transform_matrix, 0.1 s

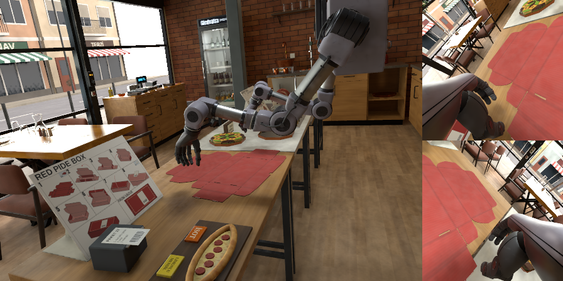R 461 -316 930, -17 -7 -98, 98 8 -17, 45, tips 15 17 124, 23 77 125, 5 77 126, -13 77 122, -34 78 109. L 603 195 930, -11 14 -98, -81 57 17, 45, tips 15 -17 124, 23 -77 125, 5 -77 126, -13 -77 122, -34 -78 109. Base. Camera 145 1269 1339, 32 -91 -27, -95 -30 -11
right matrix: -0.088 0.982 -0.167 0.461 0.995 0.078 -0.068 -0.316 -0.054 -0.173 -0.983 0.930; gripper: 0.045; thumb: 0.015 0.017 0.124; index: 0.023 0.077 0.125; middle: 0.005 0.077 0.126; ring: -0.013 0.077 0.122; little: -0.034 0.078 0.109
left matrix: -0.582 -0.806 -0.106 0.603 -0.811 0.567 0.142 0.195 -0.054 0.169 -0.984 0.930; gripper: 0.045; thumb: 0.015 -0.017 0.124; index: 0.023 -0.077 0.125; middle: 0.005 -0.077 0.126; ring: -0.013 -0.077 0.122; little: -0.034 -0.078 0.109
base: 0.000 0.000 0.000

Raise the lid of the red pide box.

right matrix: -0.088 0.982 -0.167 0.461 0.995 0.078 -0.068 -0.316 -0.054 -0.172 -0.984 0.909; ring: -0.014 0.077 0.122; little: -0.035 0.077 0.109
left matrix: -0.582 -0.806 -0.105 0.603 -0.811 0.567 0.142 0.195 -0.055 0.168 -0.984 0.910; thumb: 0.015 -0.016 0.124; ring: -0.014 -0.077 0.122; little: -0.035 -0.077 0.109
